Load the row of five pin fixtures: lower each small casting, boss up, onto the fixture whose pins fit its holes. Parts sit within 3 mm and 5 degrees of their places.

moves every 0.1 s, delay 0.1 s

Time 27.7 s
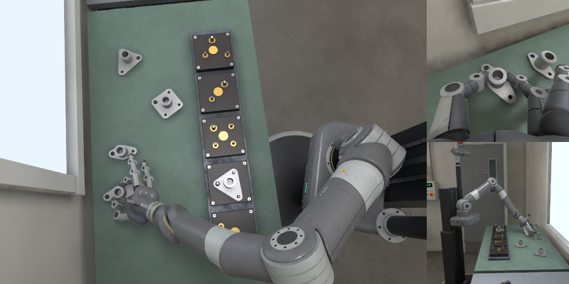C578 R425760266426559533541500591031t500471675i530617663m500525677r470616664e535641230

R500494500i500492505r500492505
R501488500i500492505m500469487r500492505
R502479500500499500500i500493504r500492505
R503472500500498500500i500492504r500492504
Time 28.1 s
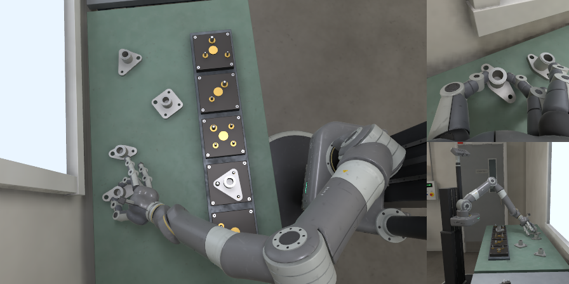C578 R425758265426559533540500591030t500471675i530607670m500525678r470606671e536639230

R509468499500494500500
R516468497500489500500i500494503
R521473497500485500500i500494503r500496502
R524481495500482500500
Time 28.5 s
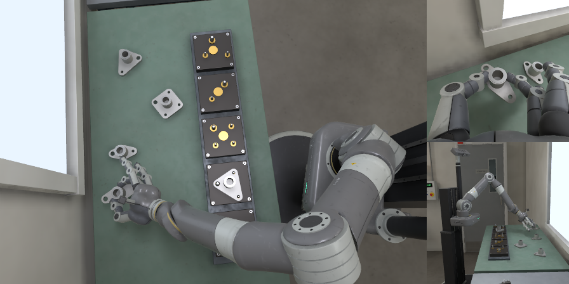C578 R429745264423559526532499595030t500471675i530599674m500525678r470598675e542626239

R525488493499481500500
R525491493499480500500
R525493493499480500500
R525494493499480500500
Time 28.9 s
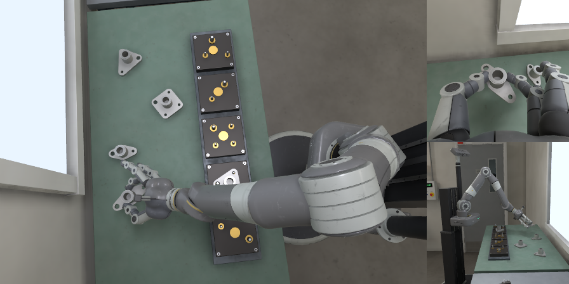C578 R439739261419559504505499600030t500471675i530595676m500525678r470595676e546613259

R525495493500480499500
R525496493500480499500
R525497493499480500500
R525498494499481500500
